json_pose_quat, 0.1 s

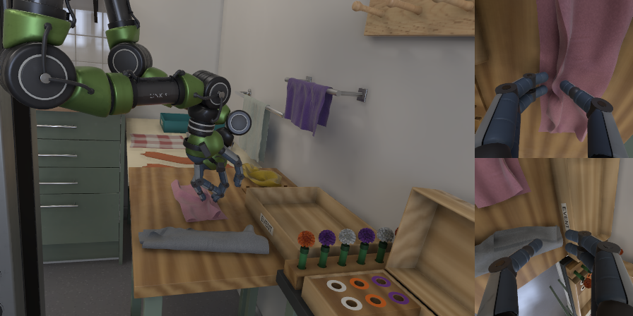R 404 -86 137, 54 0 -84, 84 -9 54, 35, tips 0 -27 146, 12 26 146, -12 25 146. L 402 108 26, 1 0 -100, -100 -6 -1, 18, tips 0 18 145, 12 -17 147, -12 -17 146. Camera 199 -919 455, 25 93 -28, 97 -23 10
{"right": {"position": [0.404, -0.086, 0.137], "rotation": [0.191, 0.707, 0.648, 0.211], "gripper": 0.035, "thumb": [0.000, -0.027, 0.146], "index": [0.012, 0.026, 0.146], "middle": [-0.012, 0.025, 0.146]}, "left": {"position": [0.402, 0.108, 0.026], "rotation": [0.004, -0.729, 0.685, -0.006], "gripper": 0.018, "thumb": [0.000, 0.018, 0.145], "index": [0.012, -0.017, 0.147], "middle": [-0.012, -0.017, 0.146]}}

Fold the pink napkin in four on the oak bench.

{"right": {"middle": [-0.012, 0.026, 0.146]}, "left": {"position": [0.405, 0.108, 0.028], "rotation": [0.006, -0.729, 0.685, -0.007], "gripper": 0.025, "thumb": [0.000, 0.022, 0.145], "index": [0.012, -0.021, 0.147], "middle": [-0.012, -0.021, 0.146]}}
